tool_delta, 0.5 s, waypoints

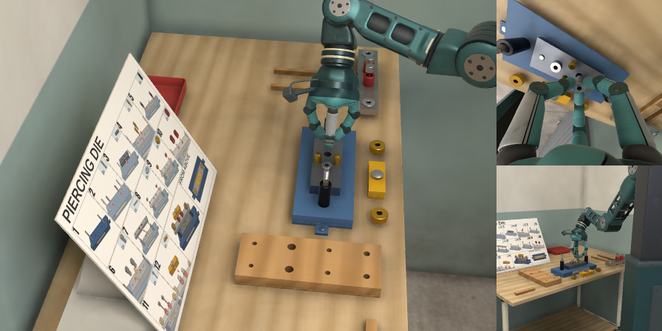R 158 959 1192, -2 100 0, 12 0 99, 15, tips 0 -16 152, 14 8 152, -14 8 152. Base. Camera 1849, 0 66 76, 100 0 0

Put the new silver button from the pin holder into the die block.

R499499515500499500485t500507497i490495495m510495495 B500500500
